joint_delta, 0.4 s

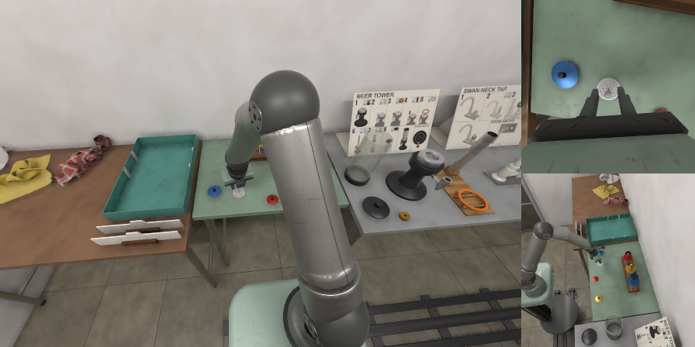R joints -21 33 2 116 -10 16 17, 517 190 60, 25 7 -97, 26 -97 0, 34. Torso joints 516. Base. Camera 9 143 724, 64 -6 -76, -9 -100 0

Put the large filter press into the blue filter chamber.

R499499499502500499501472 B500500500
